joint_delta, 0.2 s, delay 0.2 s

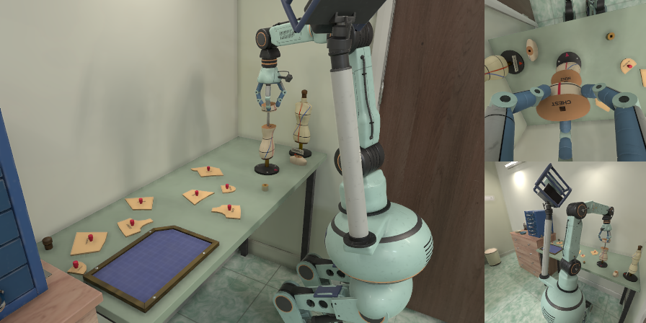R joints 17 -7 95 0 79 -70, 372 -117 286, -1 -7 -100, 60 79 -6, 52, tips 0 -31 146, 28 17 146, -33 19 146. Torso joints 89. Base. Camera -317 1100 631, 52 -76 -39, -83 -56 0

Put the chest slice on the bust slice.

R499501513500486501485t499506498i491498497m514492496 B500500500
